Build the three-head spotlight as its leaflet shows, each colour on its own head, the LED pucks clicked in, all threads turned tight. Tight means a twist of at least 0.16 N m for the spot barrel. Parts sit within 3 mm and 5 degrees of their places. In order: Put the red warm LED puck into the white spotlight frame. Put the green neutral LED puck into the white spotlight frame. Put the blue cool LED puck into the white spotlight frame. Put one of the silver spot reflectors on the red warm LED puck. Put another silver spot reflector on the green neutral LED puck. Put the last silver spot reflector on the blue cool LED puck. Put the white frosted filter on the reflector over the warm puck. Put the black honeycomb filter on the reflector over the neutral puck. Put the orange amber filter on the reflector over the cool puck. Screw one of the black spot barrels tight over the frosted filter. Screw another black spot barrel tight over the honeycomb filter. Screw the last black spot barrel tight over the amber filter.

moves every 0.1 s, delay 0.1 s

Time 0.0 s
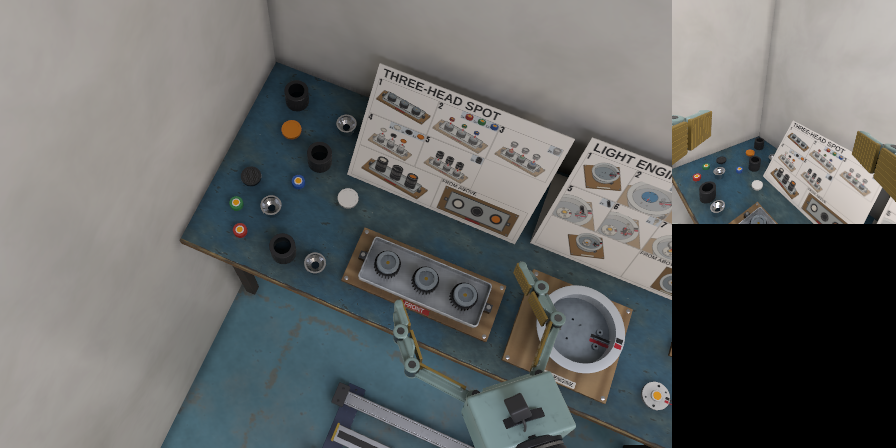C571 R550729305472518594596497529176e615605208

hold
B504500500
B514500500
B528500500
B541500500
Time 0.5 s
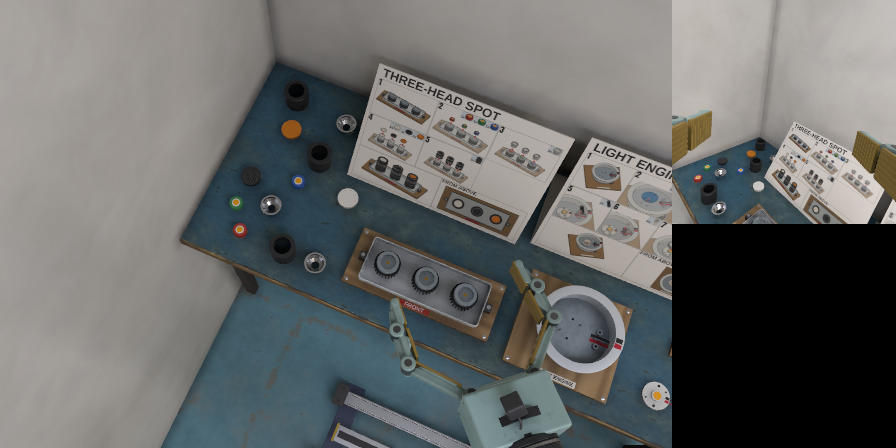C571 R547729306472518594596497529176e614605209

B551500501
B557500501
B560500500
B558500500
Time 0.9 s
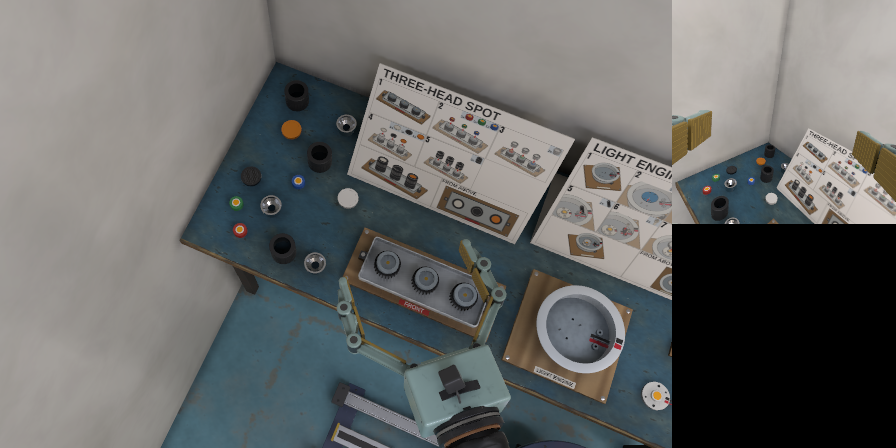C571 R527729315472518594596497529176e596605217

B553500500
B545500501
B533500501
B520500500
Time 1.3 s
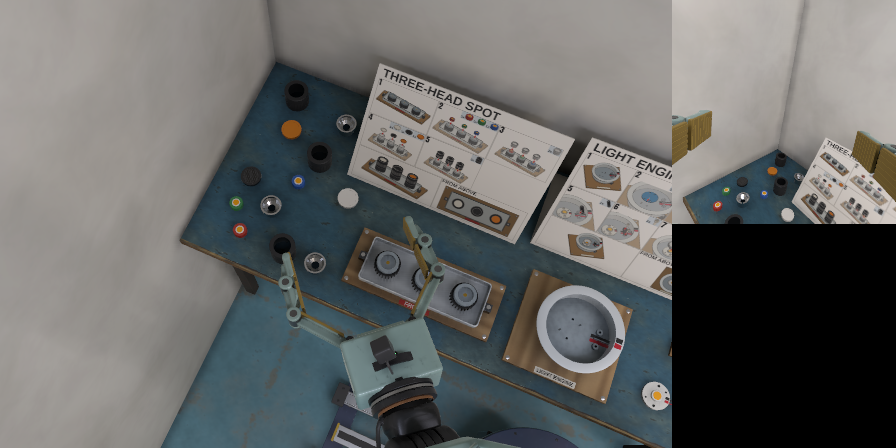C571 R507729324472518594596497529176e575605226

hold
hold
hold
hold
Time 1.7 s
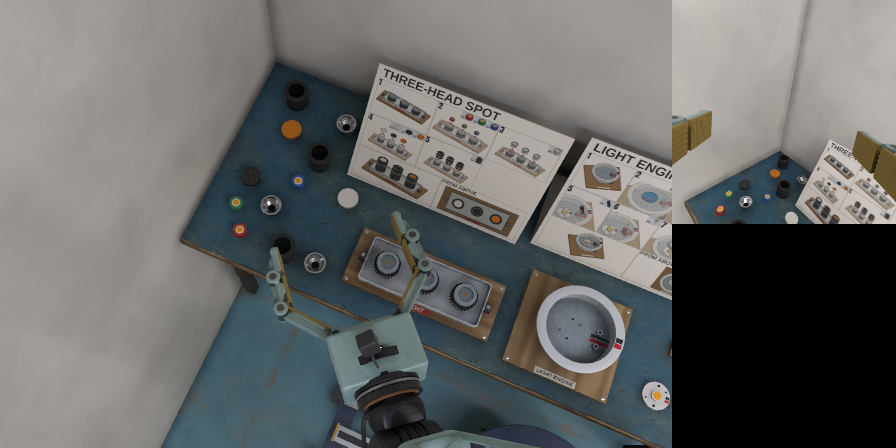C571 R505729325473518594596497528176e570605228

hold
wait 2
R500504500e500504500
R500511500e500511500
R500520500e498519501
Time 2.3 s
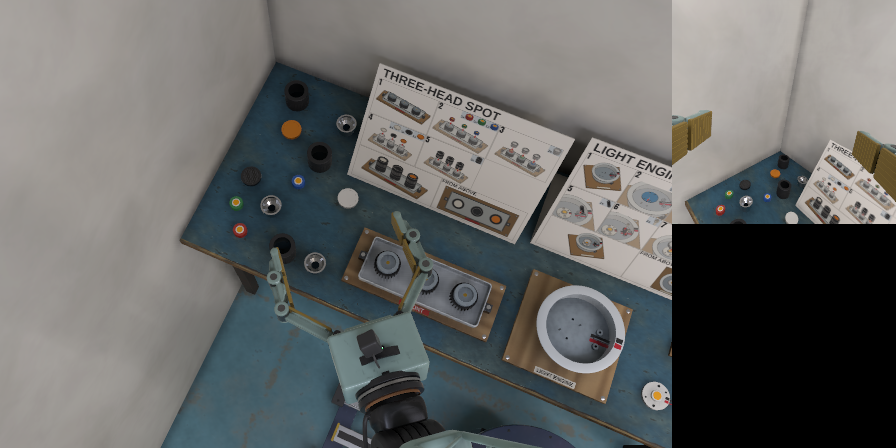C571 R505730325472518594596497529176e571605228

R500525500e495524502
R500526500e495524502
R500523500e498523501
R500521500e500522500
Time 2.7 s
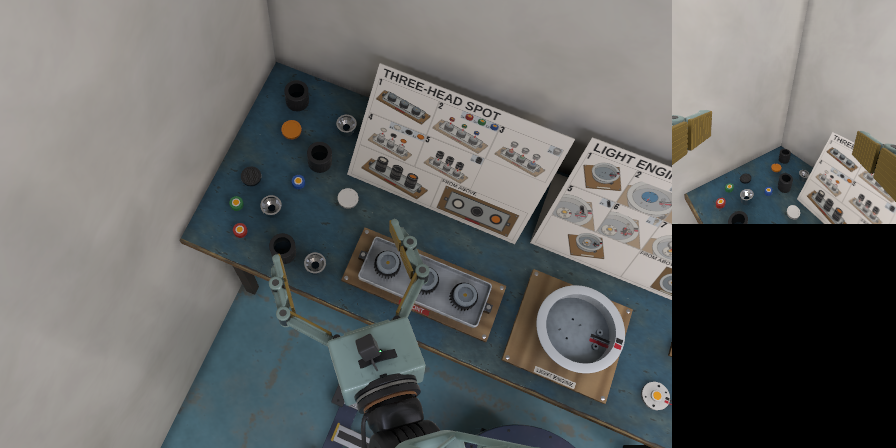C571 R505739325472518594596497529176e569614229

R500518500e504520498
R500511500e508514497
hold
hold
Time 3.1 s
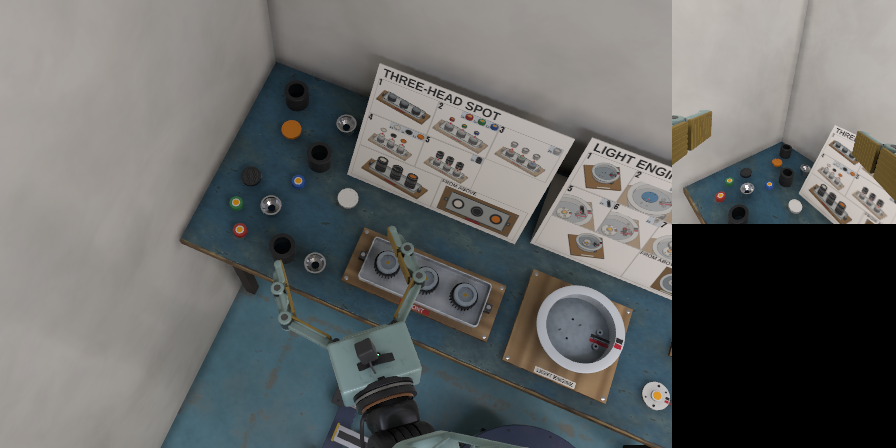C571 R505747325472518594596497529176e570623228

hold
hold
R499502501500500500460
R495508503499501500460
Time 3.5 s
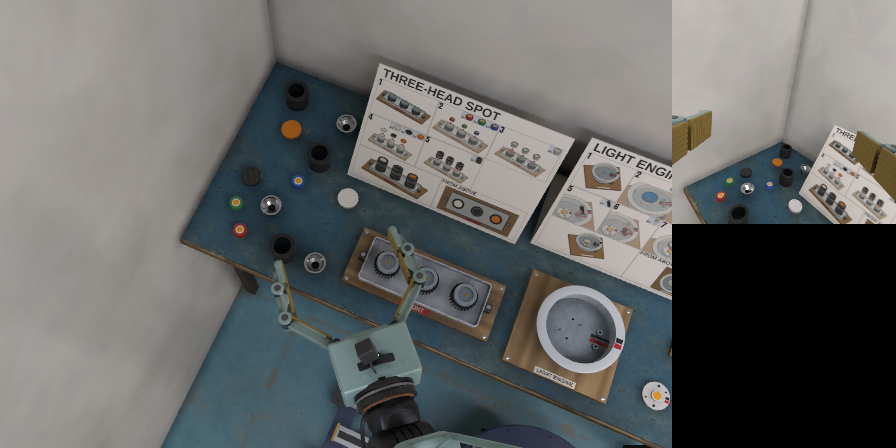C571 R505747325472518594596497529176e571622228

R490517507498501499460
R482528512496502499460
R478538516495502499460
R473543518494502499460
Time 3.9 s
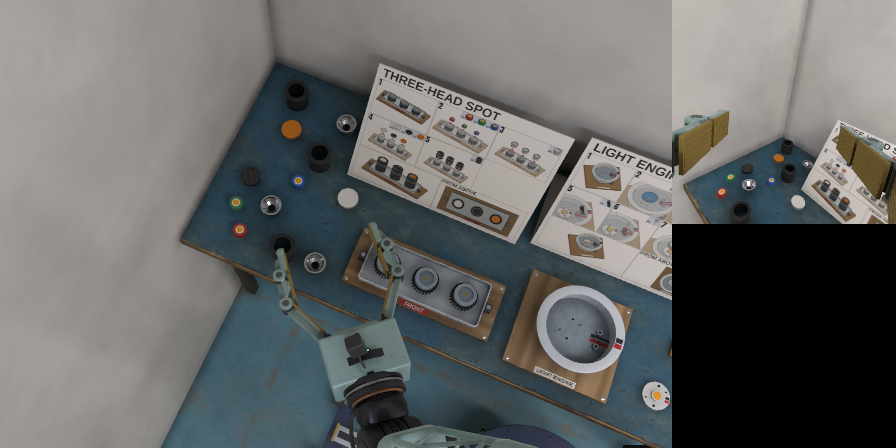C571 R501753328474521594596497527136e564626231

R472545519493502499460
R472545519493502499460
R472546519493502499461
R473545519493502499500
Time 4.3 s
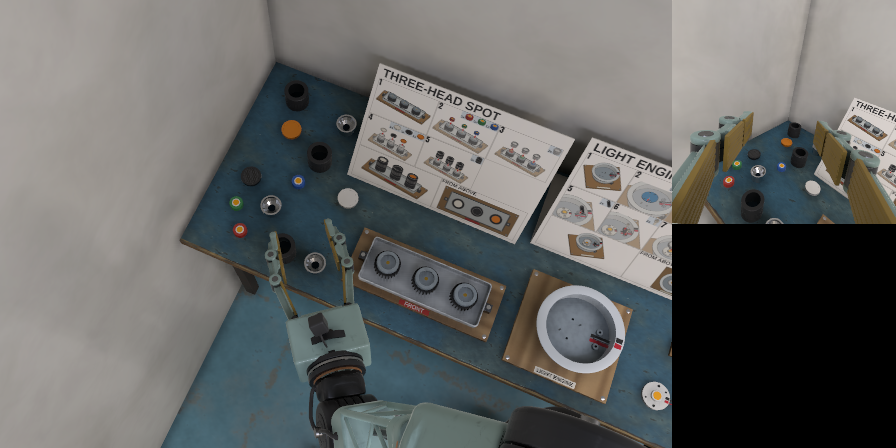C571 R489771336479529593597498523078e547637240

R472546519492502499500
R472545519492501499500
R472545519493501499500
R473545519493501499500
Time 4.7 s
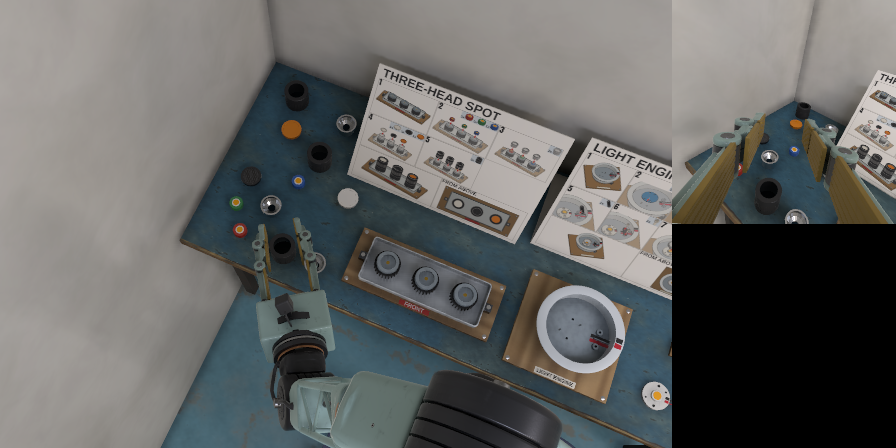C571 R478791344484538591598498518054e533649249

R472546519493501500500
R472545520492501500500
R472545519493501500500
R473545518493501500500
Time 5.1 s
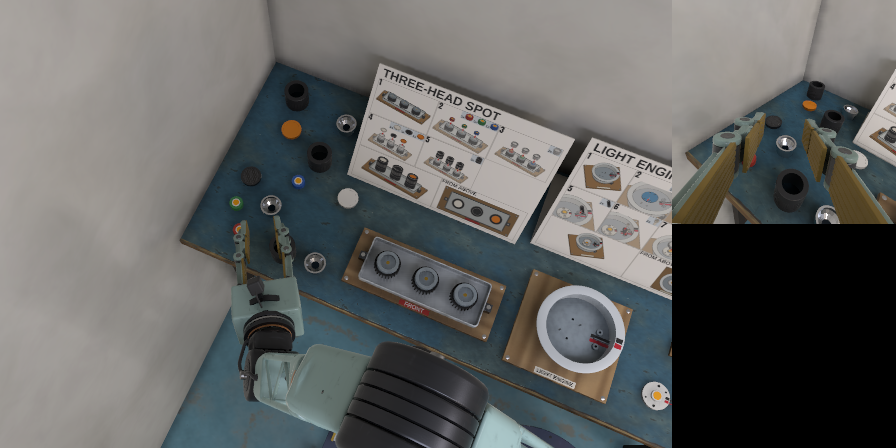C571 R467810353488546588599498514054e521663257

R473546518493501501500
R475543517493501501500
R478540515494500501500
R485530510496499501500
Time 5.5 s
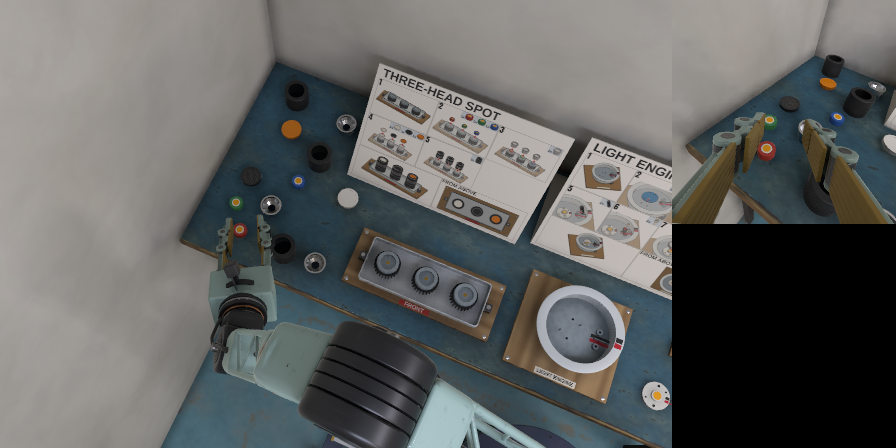C571 R456829360492554584600499510054e511679265

R492519506498499501500
R496508502
hold
hold
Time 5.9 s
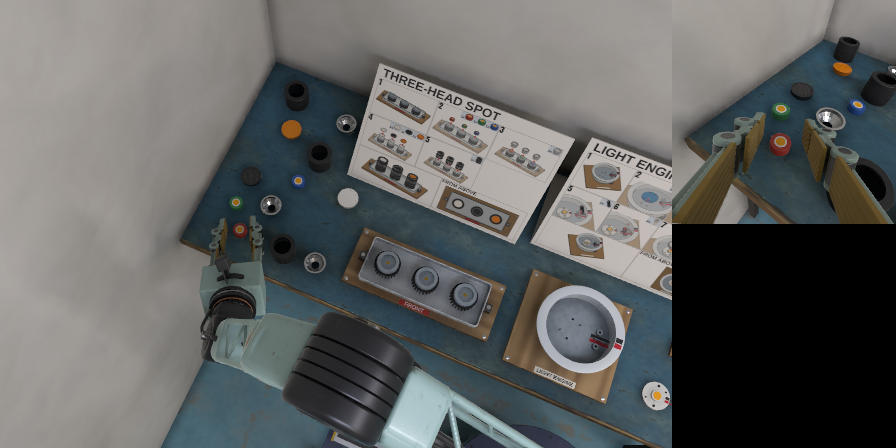C571 R451838363493557582600499509054e507686268

hold
R500505501
R500510502
R500512502
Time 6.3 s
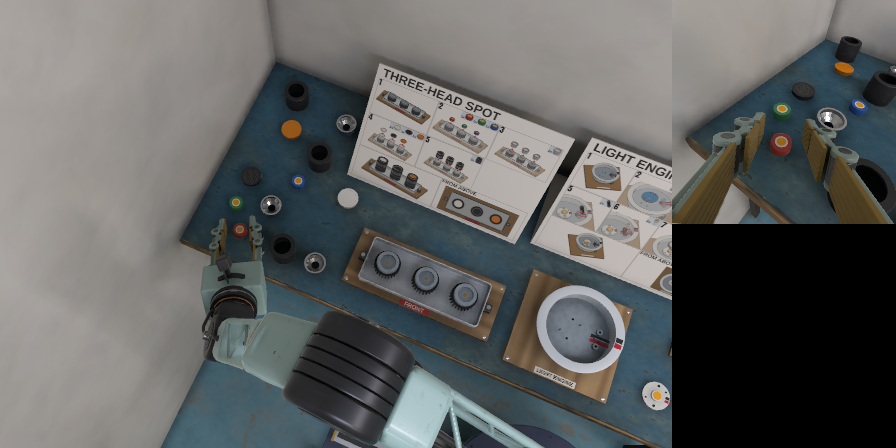C571 R451838364492557582600500510054e508686268

R500509501500500500460
R499506500500500500460
R499503500500500500460
R500500500500500500460
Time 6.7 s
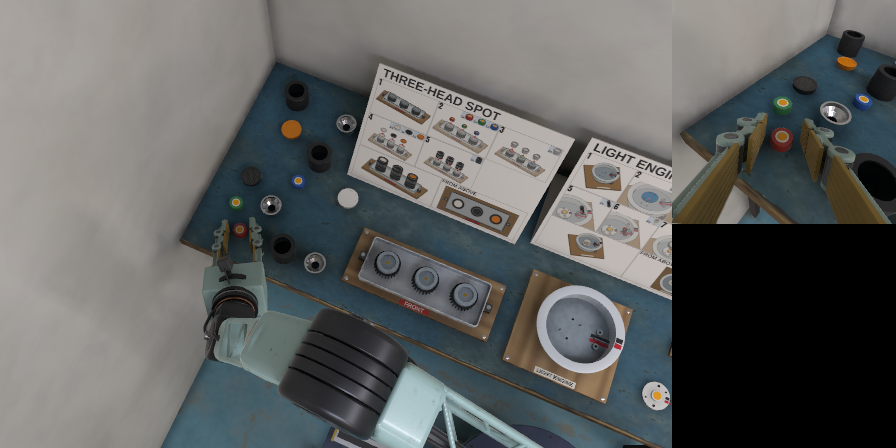C571 R451843364492557582600500510042e506690270

R500499500500500500469
R500500500
hold
hold
hold
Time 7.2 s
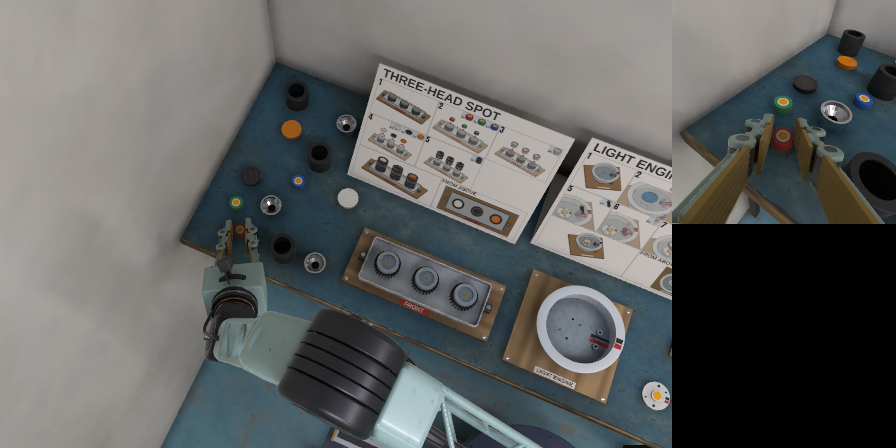C571 R451843364492557582600500510030e506690270

R501491500
R505481499
R515470496499501500500
R526467493499502500500
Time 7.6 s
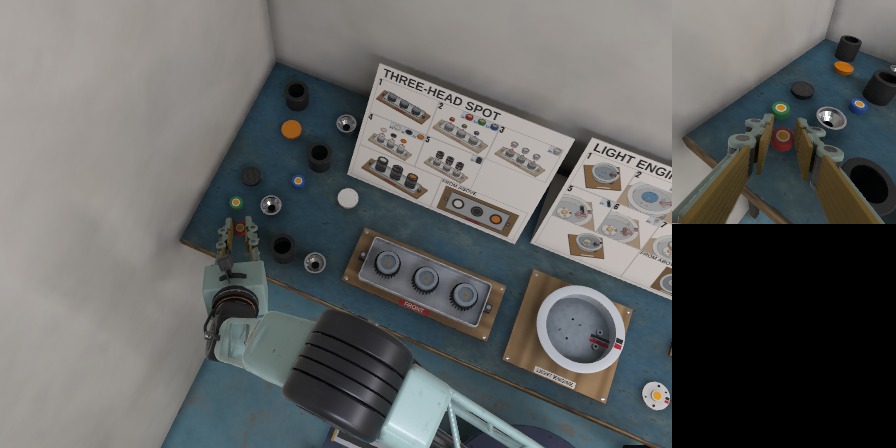C571 R453838364492557582600500510030e507687269

R538469490500503500500
R545475489500504499500
R550483488500505499500
R552487488500506499500
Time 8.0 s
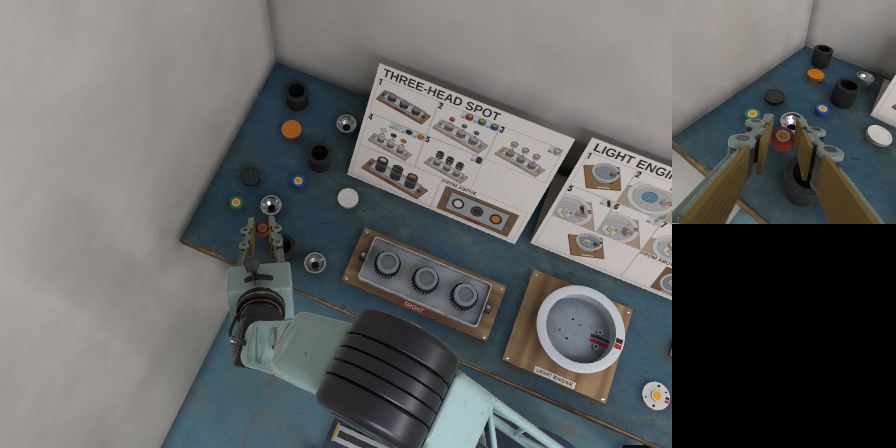C571 R468826359493557582600501508030e517672266

R553491488500506498500
R554494487500506498500
R554495487500506498500
R554496487500506498500
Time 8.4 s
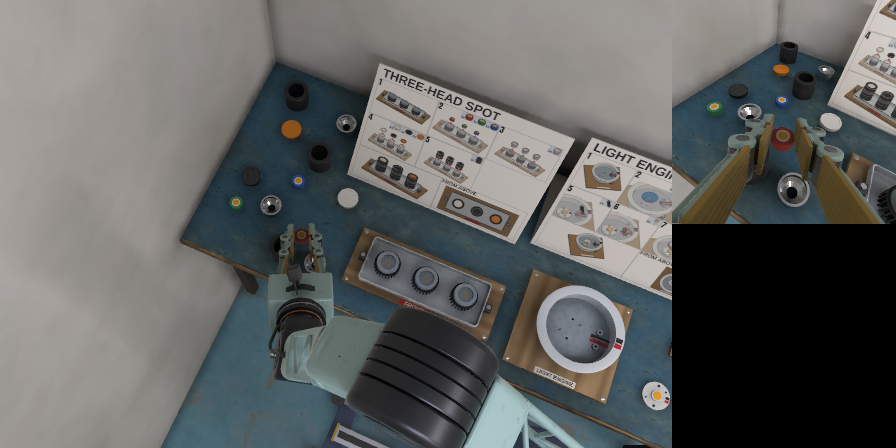C571 R490822353497557582600501502030e525663264

R554497487500506498500
R555498487500507499500
R555501487500506499500
R554503487500506498500
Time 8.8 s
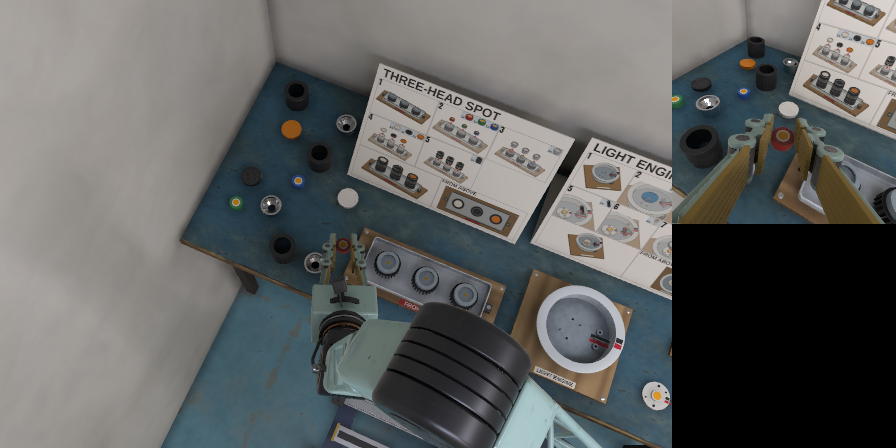C571 R512821347502557582600502496030e532657264

R549506488500506498500
R544510490500506498500
R530513493
R516513496
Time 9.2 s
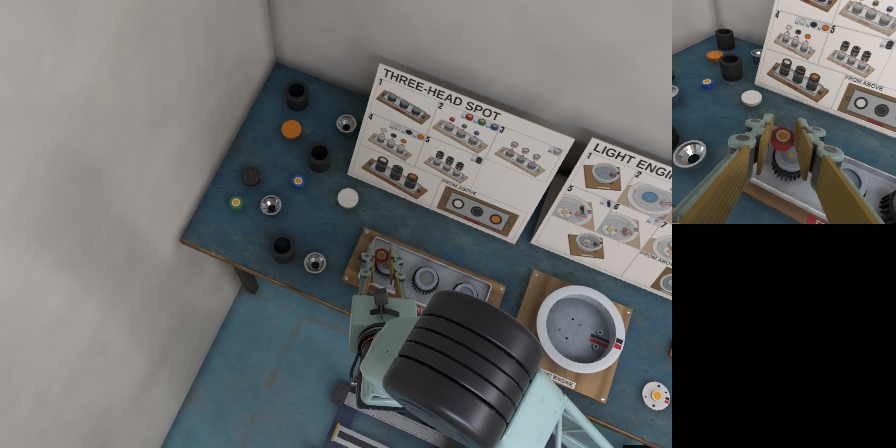C571 R532823342507557582600501491030e534657267

R506508499500502499500
hold
hold
hold
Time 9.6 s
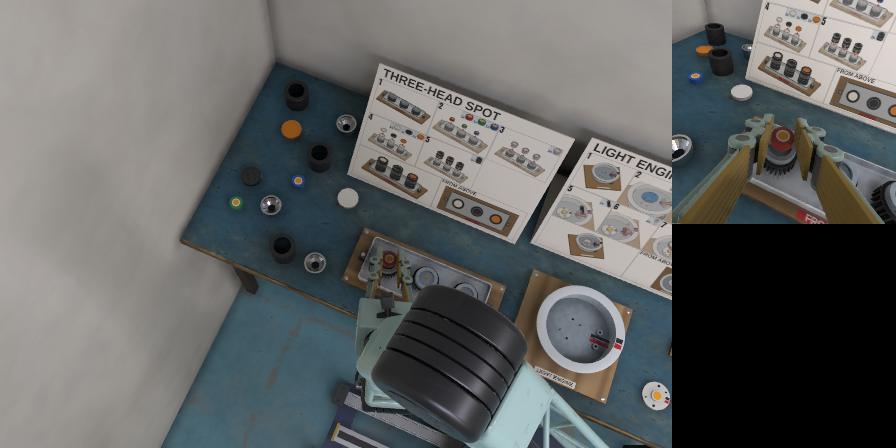C571 R534826341509557582599500489030e532660269

R500506500
R500510500
R500512500
R500509500
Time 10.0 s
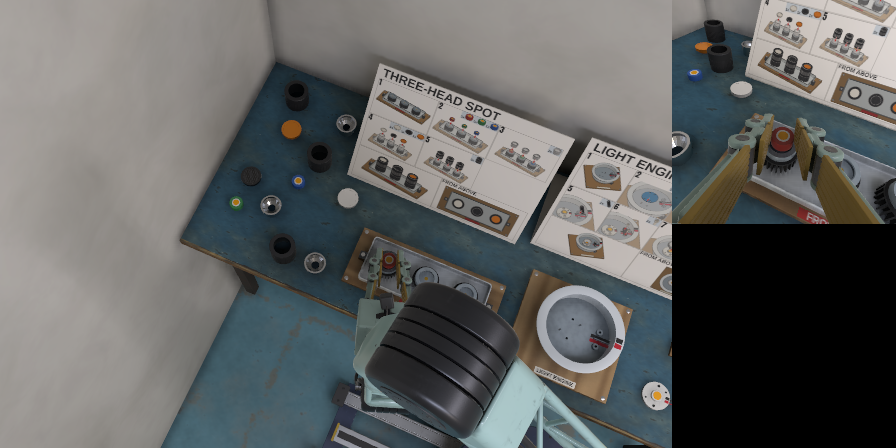C571 R534829342509557582599500489030e530662270

R500508501
R500508502
R500508502
hold
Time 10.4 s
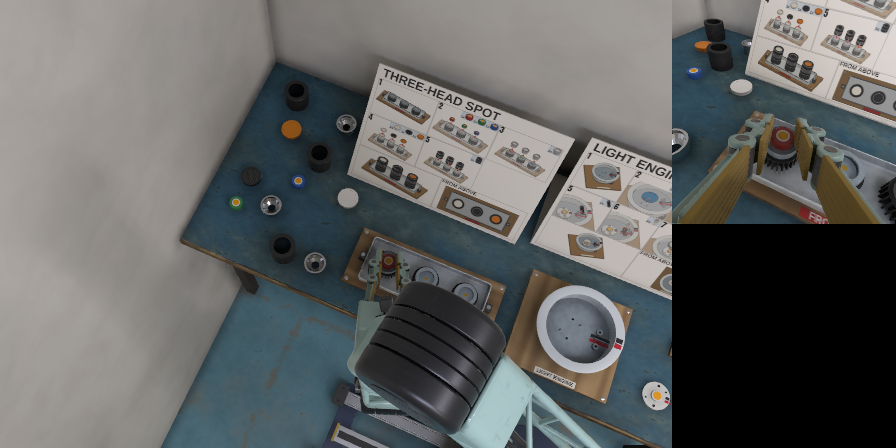C571 R534830342509556582599500489030e528665271

R500503501
R500498499
R500497498
hold
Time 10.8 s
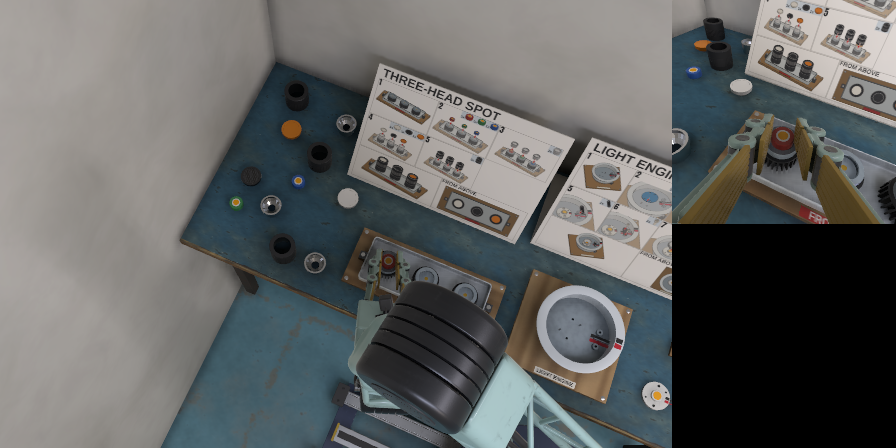C571 R534830342509557582599500489030e528664271

hold
R500497498500500500515
hold
hold
hold
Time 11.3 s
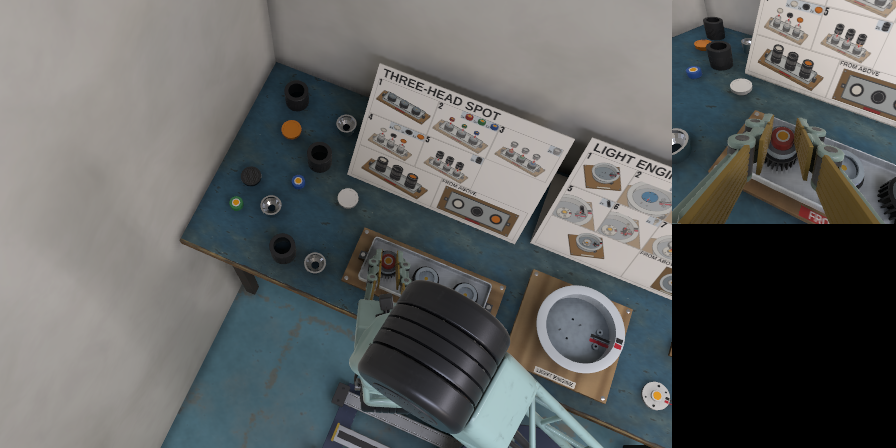C571 R534830341509557582599500489036e529664271

R500500500
hold
R498496502
R493489504
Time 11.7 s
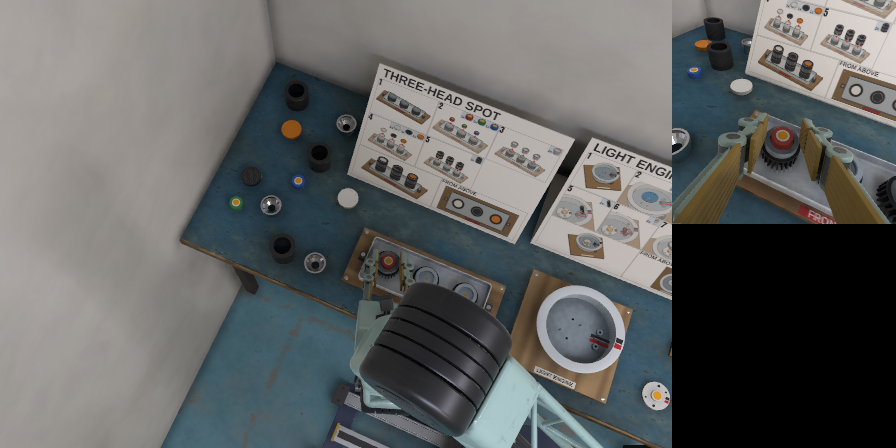C571 R534830341509557582599500489045e529663271

R482485508500500500509
R467487514500499500500
R455492520
R450498522500499500500
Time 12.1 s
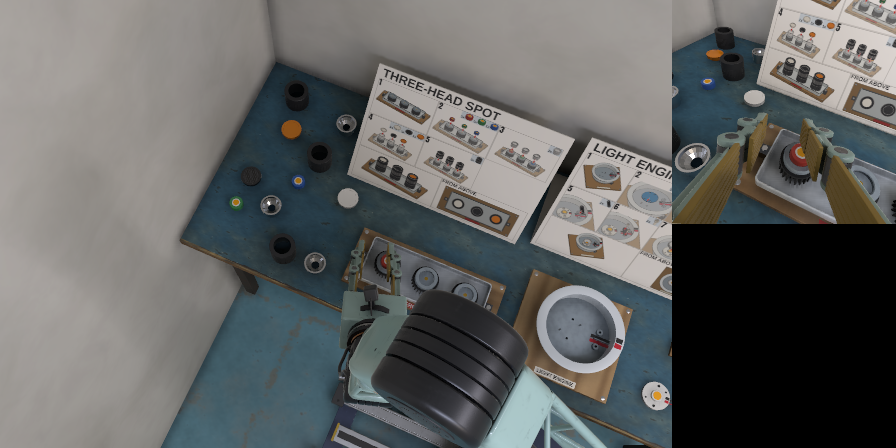C571 R524824346509557582599500490053e531659268

R449501523500498500500
R448503523
R448504523501497501500
R448506523
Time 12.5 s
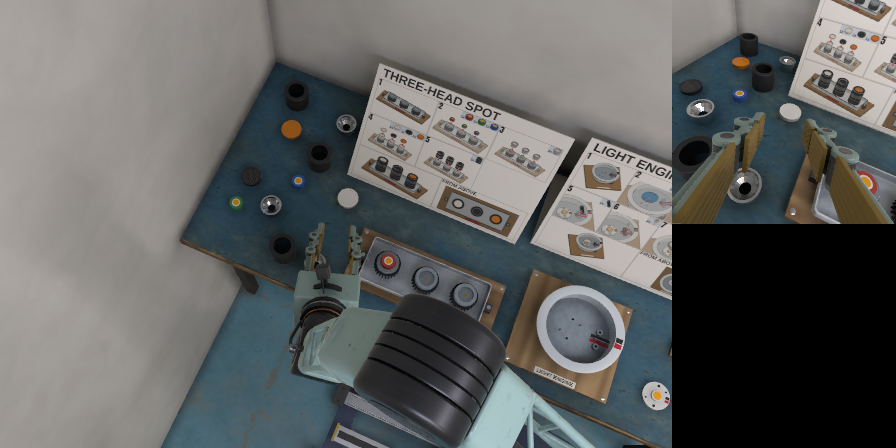C571 R503825356509557581599498490054e527663268

R449506523501497502500
R449506523500497502500
R448507523500496502500
R449508523
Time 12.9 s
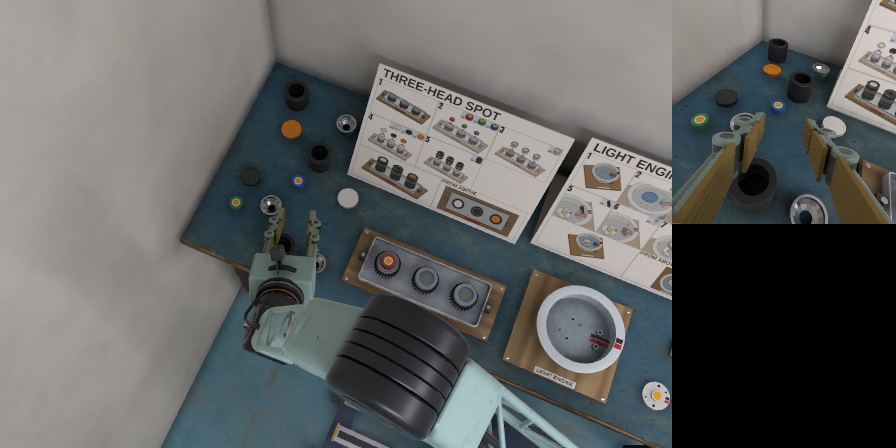C571 R482828365508558581600499491054e520672270

R449509523
R449511523501496501500
R452514523
R456517521
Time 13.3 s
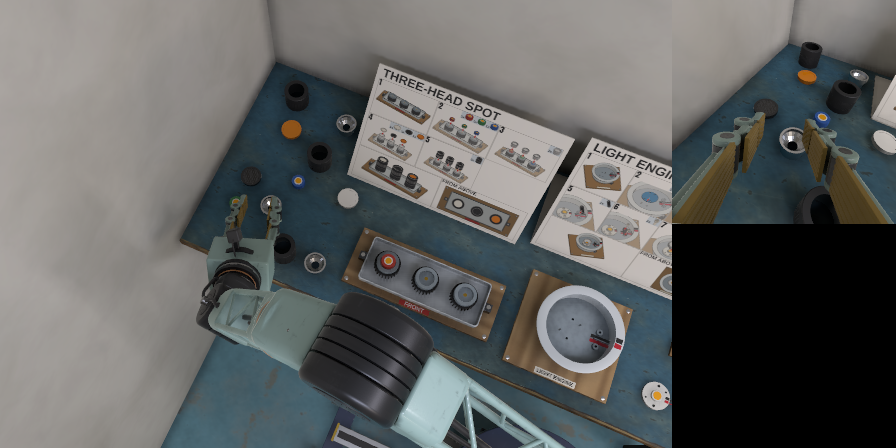C571 R460832375507558581600498493054e513683273

R466518515
R480517509502497502500
R492511504
R497505502501497502500
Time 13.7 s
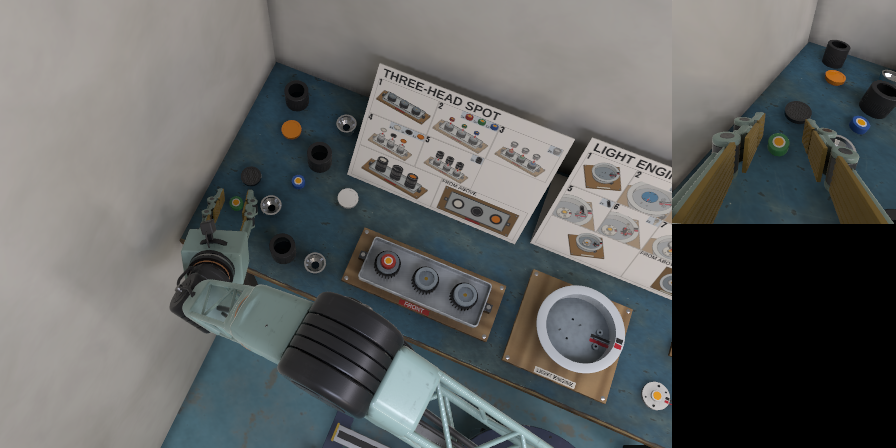C571 R448839381506558582600498494054e506695276

hold
hold
R501501500
hold
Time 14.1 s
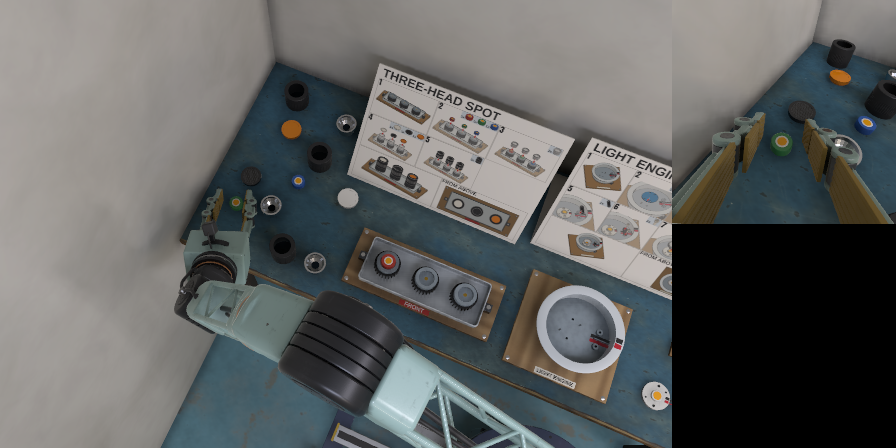C571 R448839381504557582600500496054e506696276

hold
R501500500
hold
hold
hold
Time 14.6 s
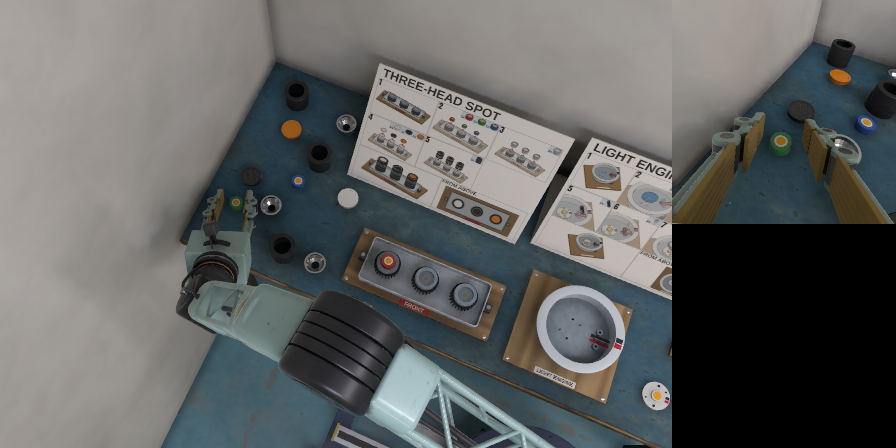C571 R448839381503557582600500496054e506696276

R500503500
R500507500
R499508500
R499507500500500500460
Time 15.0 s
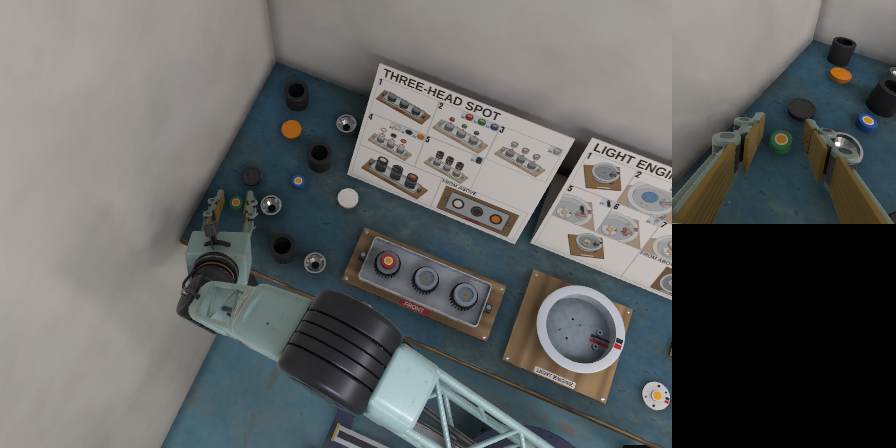C571 R448841381503557582600500496054e506697277

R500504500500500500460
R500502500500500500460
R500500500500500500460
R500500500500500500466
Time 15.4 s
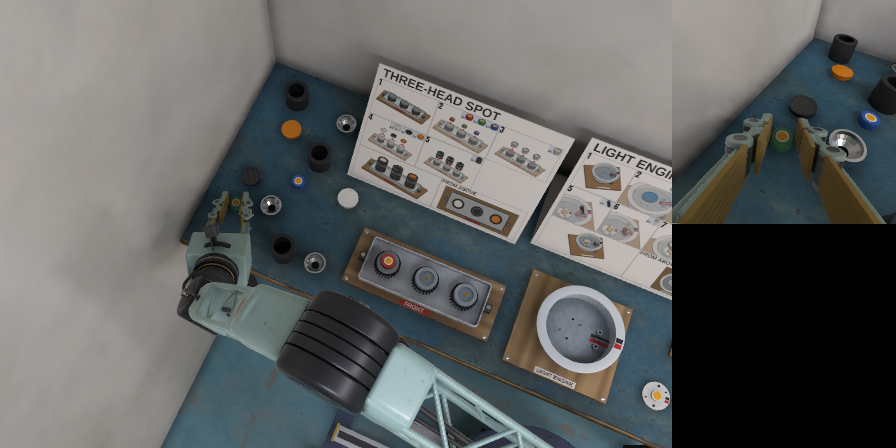C571 R448843381503557582600500496031e505698277

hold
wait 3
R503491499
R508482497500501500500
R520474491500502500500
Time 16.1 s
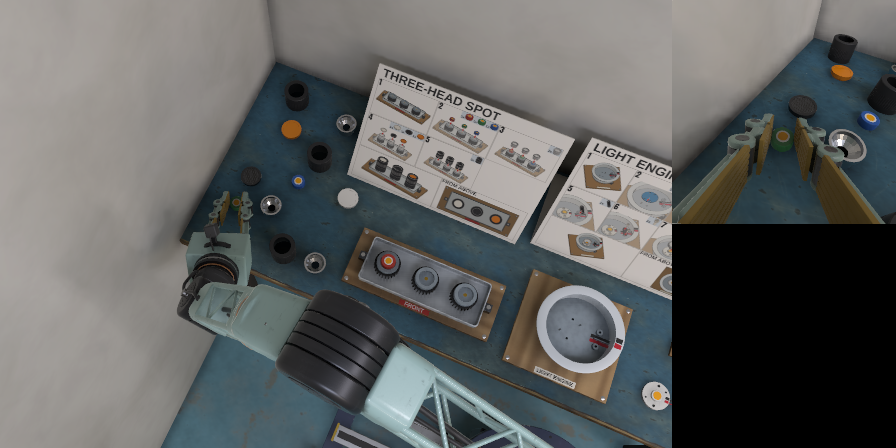C571 R449842381504557582600500496030e505697277

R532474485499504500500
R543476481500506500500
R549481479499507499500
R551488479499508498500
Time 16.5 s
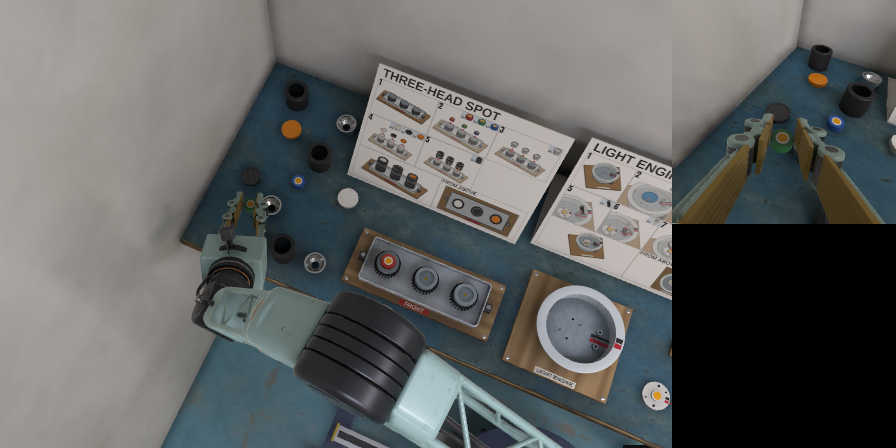C571 R460831375505557582600502493031e512684273

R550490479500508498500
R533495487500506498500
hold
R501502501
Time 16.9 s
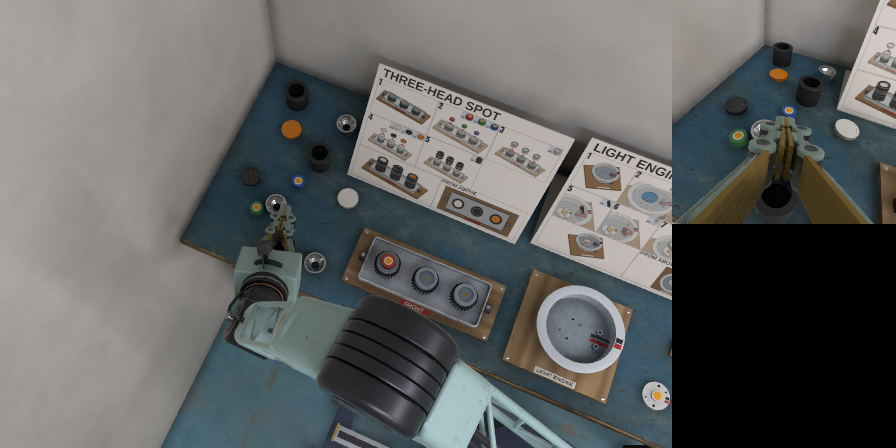C571 R479826367510557582599502487000e518674270

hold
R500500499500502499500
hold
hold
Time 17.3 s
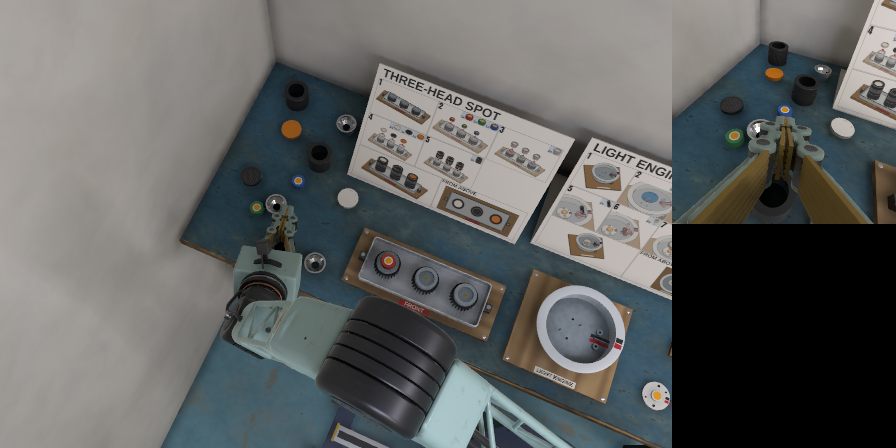C571 R479827367513557581599500484000e517675270

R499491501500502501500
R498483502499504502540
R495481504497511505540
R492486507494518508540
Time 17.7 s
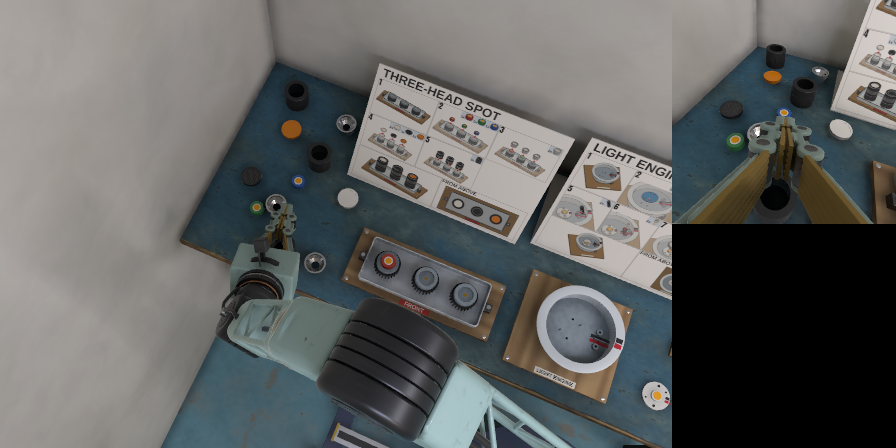C571 R479823367515557581598501481000e518673269

R488494510491523511540
R487500511489526514533
R486507512487527516500
R486510511486527518500
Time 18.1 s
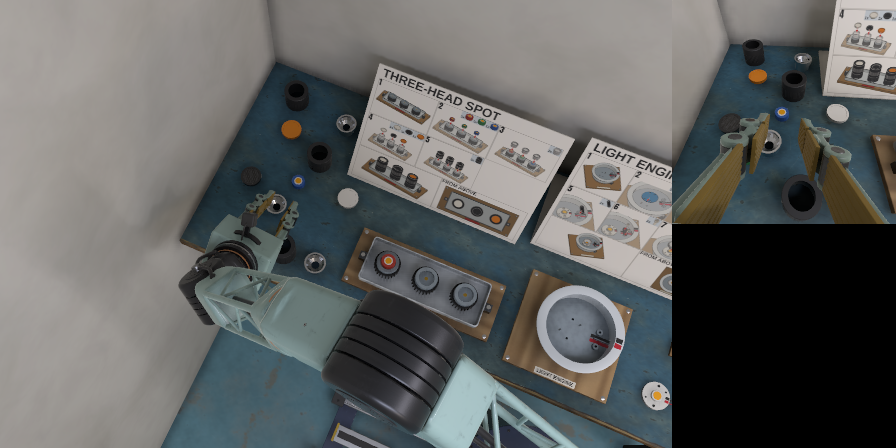C571 R475820370528569567587512452050e519675272

R486512511484526519500
R485513511482525520500
R485515512481523522500
R485517513480523523500
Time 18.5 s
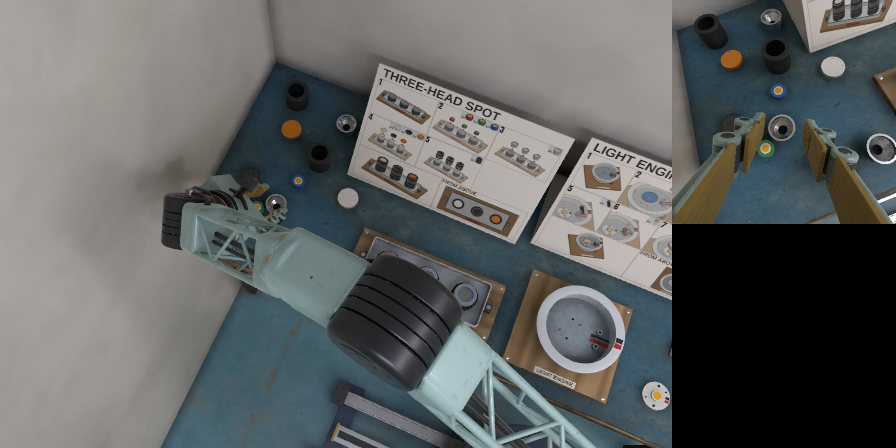C571 R468824375529588538557516420054e521682285

R487522512480521522500
R488529511481518521500
R491529508486513517500
R496523505492507511500
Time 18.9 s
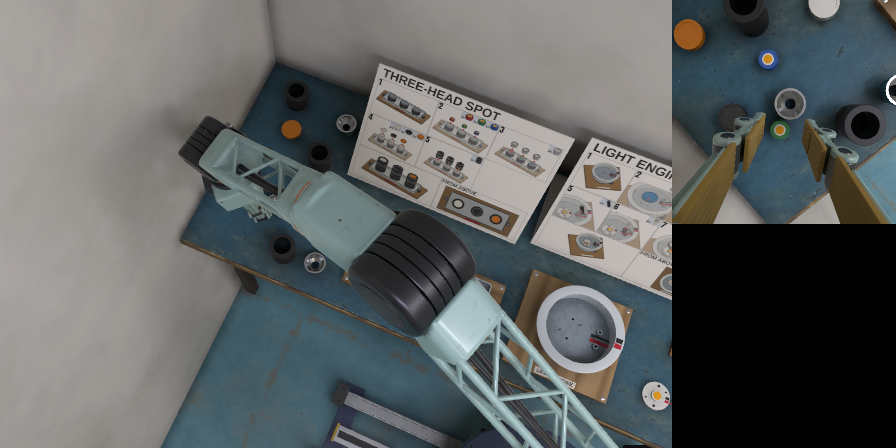C571 R462833379510599507527504404054e528691302

R499515501
hold
hold
hold
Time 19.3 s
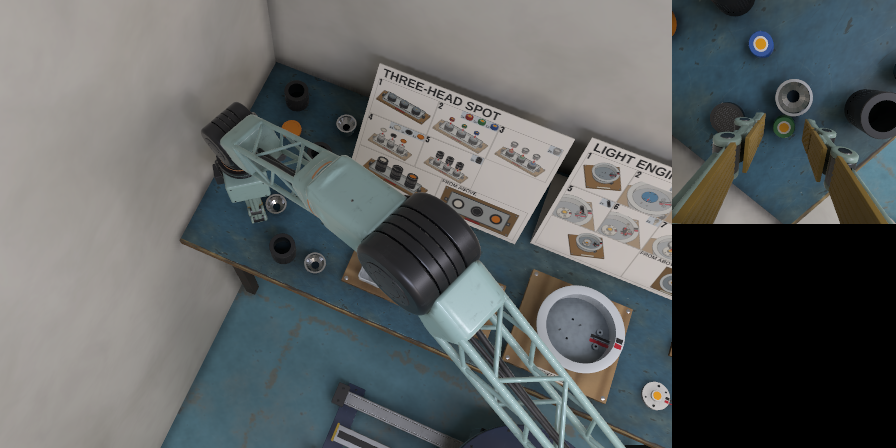C571 R461840380501600500520500402054e531695307

hold
hold
hold
R499500500
hold
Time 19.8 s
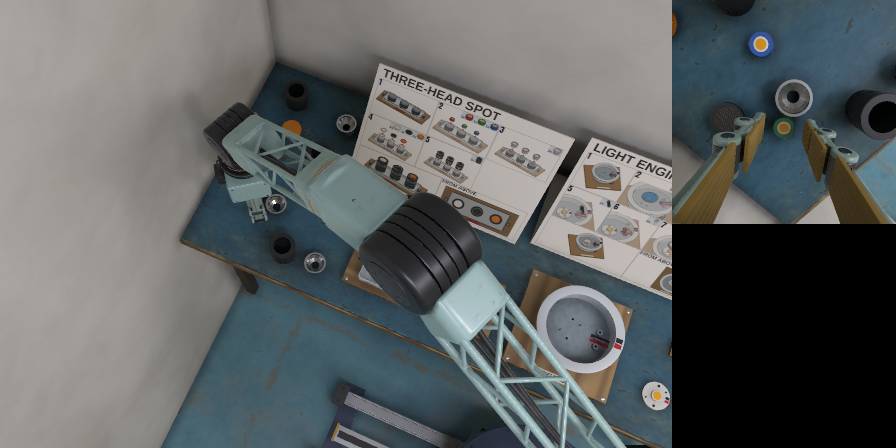C571 R461840380500600500520500402054e531694307

hold
hold
R501504499
R501508499
R501509499
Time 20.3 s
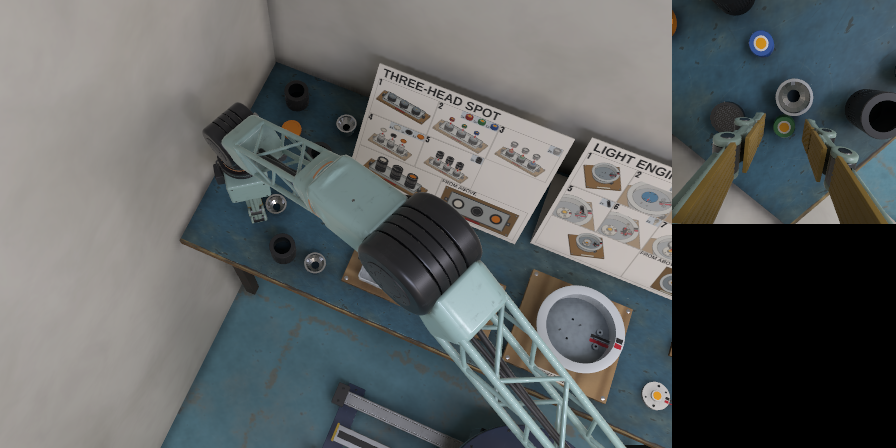C571 R461840380500600500520500402054e531695307

R500506500
R500503500
hold
R500500500500500500460
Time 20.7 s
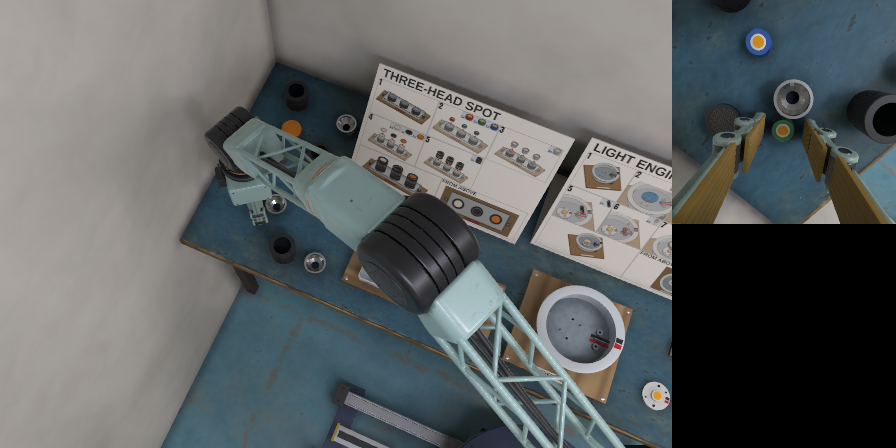C571 R461843380500600500520500402054e530696308

R500500500500500500460
R500501500500500500460
R500501500500500500460
R500501500500500500469
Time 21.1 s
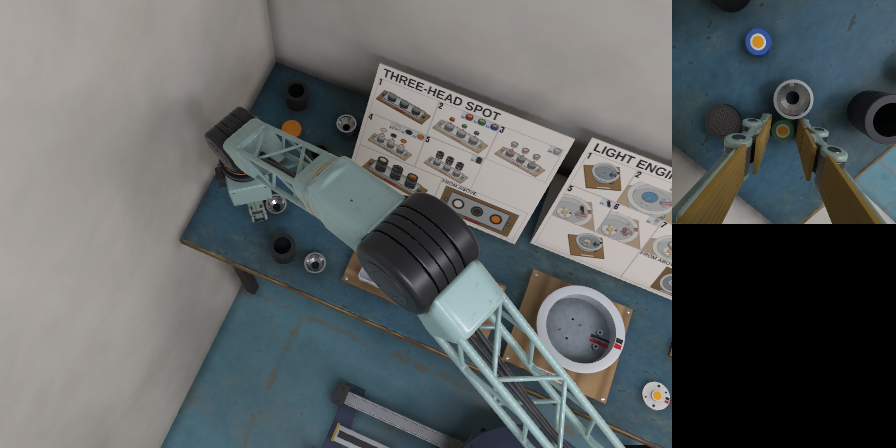C571 R461843380500600500520500402031e530696308

hold
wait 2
R501491500
R502480499
R507465497
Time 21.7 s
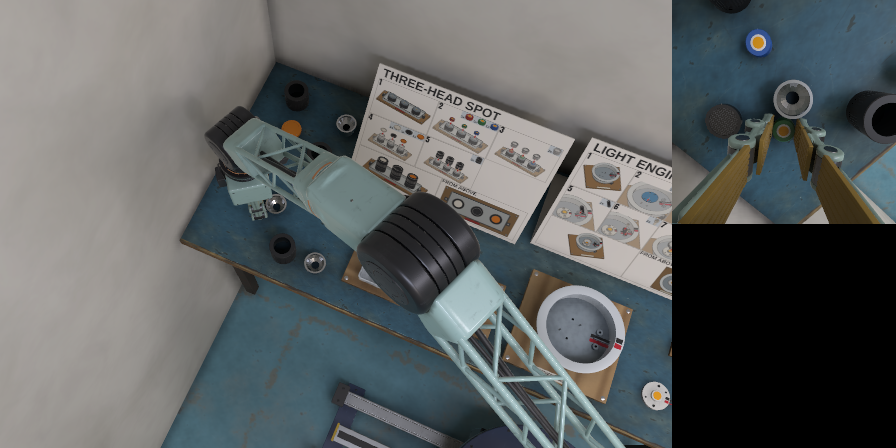C571 R461841380500600500520500402030e531695307

R514457494499500499500
R526457488
R536462483498499499500
R544473480498499498500
